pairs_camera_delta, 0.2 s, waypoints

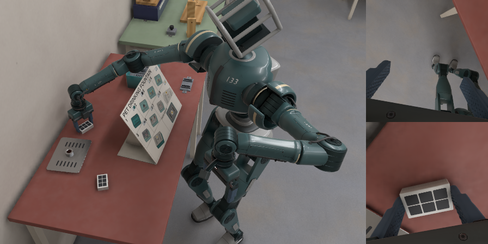R -484 18 1759, 0 72 69, 67 -51 54, 69. L 112 200 1131, -3 72 70, -56 -59 58, 110. Base. Camera 1268, 3 -72 -70

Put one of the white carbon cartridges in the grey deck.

R: position x=+52 y=-119 z=-4 rotation rx=-0.1 ry=+8.1 rz=+8.6 grip=-10 | L: position x=+0 y=+0 z=+0 | base forward=+0 left=+0 turn_left=+0.0
